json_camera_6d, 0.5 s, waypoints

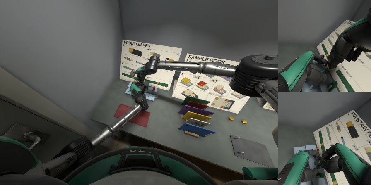R 16 -82 649, 4 60 80, -44 -71 55, 0, tips 14 39 124, 24 55 126, 6 52 125, -10 43 56, -22 42 51. L 10 -56 683, 41 -31 86, 88 38 -28, 19, tips 15 -29 124, 24 -63 125, 7 -64 125, -10 -41 60, -21 -40 55. Base. Head 1 50. Camera 572, 0 -60 -80
{"right": {"position": [0.016, -0.082, 0.649], "rotation": [-0.896, 0.377, -0.234, -0.441, -0.705, 0.555], "gripper": 0.000, "thumb": [0.014, 0.039, 0.124], "index": [0.024, 0.055, 0.126], "middle": [0.006, 0.052, 0.125], "ring": [-0.010, 0.043, 0.056], "little": [-0.022, 0.042, 0.051]}, "left": {"position": [0.010, -0.056, 0.683], "rotation": [0.238, -0.871, -0.429, 0.881, 0.380, -0.282], "gripper": 0.019, "thumb": [0.015, -0.029, 0.124], "index": [0.024, -0.063, 0.125], "middle": [0.007, -0.064, 0.125], "ring": [-0.010, -0.041, 0.060], "little": [-0.021, -0.040, 0.055]}, "base": [0.000, 0.000, 0.000], "head": [0.018, 0.874]}

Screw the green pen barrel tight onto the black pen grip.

{"right": {"position": [0.016, -0.087, 0.650], "rotation": [-0.370, 0.762, -0.531, -0.929, -0.291, 0.231], "gripper": 0.000, "thumb": [0.017, 0.052, 0.120], "index": [0.021, 0.042, 0.121], "middle": [0.006, 0.051, 0.124], "ring": [-0.010, 0.043, 0.056], "little": [-0.022, 0.042, 0.051]}, "left": {"position": [0.010, -0.056, 0.683], "rotation": [0.238, -0.871, -0.429, 0.881, 0.380, -0.283], "gripper": 0.019, "thumb": [0.015, -0.030, 0.124], "index": [0.024, -0.063, 0.125], "middle": [0.007, -0.064, 0.125], "ring": [-0.010, -0.040, 0.065], "little": [-0.021, -0.039, 0.059]}, "base": [0.000, 0.000, 0.000], "head": [0.017, 0.874]}
